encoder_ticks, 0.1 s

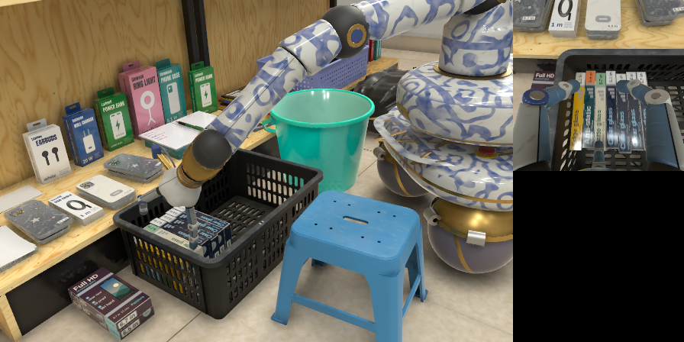R joints -16 91 1 37 -59 42 -139, 772 59 170, 50 -45 -74, -85 -38 -35, 106, tips 0 -40 147, 33 19 147, -90 53 133. Torso joints 15. Camera 635 946 709, -8 -88 -47, -99 12 -6
1866,3089,2059,2473,1374,2530,470,106,0,-40,147,33,19,147,-90,53,133,15

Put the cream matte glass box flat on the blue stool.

1840,3106,2023,2479,1352,2530,533,110,0,-40,147,33,19,147,-96,55,129,14
